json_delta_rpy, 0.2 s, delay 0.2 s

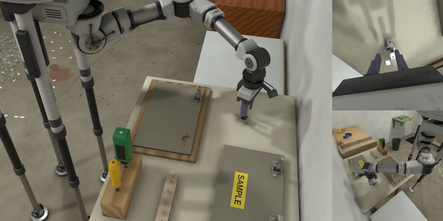R 825 -34 48, -1 0 -100, -37 -93 0, 38. Base. Camera 757 -1049 999, -16 70 -70, 98 22 0

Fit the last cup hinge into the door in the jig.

{"arm": {"grip": 0.00}}
